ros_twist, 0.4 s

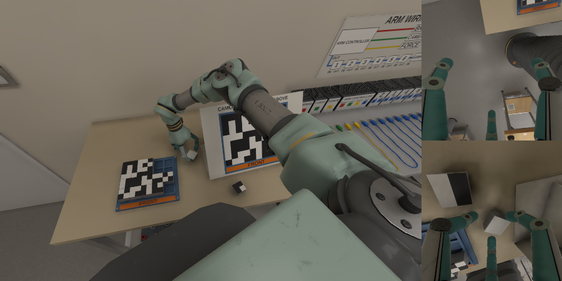R 535 -190 37, -22 -15 -97, -80 -54 26, 57, tips 0 -36 146, 31 18 146, -32 18 146. L 354 384 407, 0 0 -100, 0 -100 0, 142, tips 0 82 147, 71 -41 147, -71 -41 147. Base. Head -31 50. Camera 92 -38 671, 55 -33 -77, -52 -86 0

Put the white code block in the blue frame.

right_twist: {linear: {x: -0.001, y: 0.000, z: -0.014}, angular: {x: 0.00, y: 0.00, z: 0.00}}
right_gripper: {position: 0.046}
right_thumb: {thumb_x: 0.000, thumb_y: 0.010, thumb_z: 0.002}
right_index: {index_x: -0.007, index_y: -0.003, index_z: 0.002}
right_middle: {middle_x: 0.006, middle_y: -0.003, middle_z: 0.002}
left_twist: {linear: {x: 0.000, y: 0.000, z: 0.000}, angular: {x: 0.00, y: 0.00, z: 0.00}}
left_gripper: {position: 0.142}
left_thumb: {thumb_x: 0.000, thumb_y: 0.000, thumb_z: 0.000}
left_index: {index_x: 0.000, index_y: 0.000, index_z: 0.000}
left_middle: {middle_x: 0.000, middle_y: 0.000, middle_z: 0.000}
cmd_vel: {linear: {x: 0.000, y: 0.000}, angular: {z: 0.000}}
head: {pan: 0.00, tilt: 0.00}
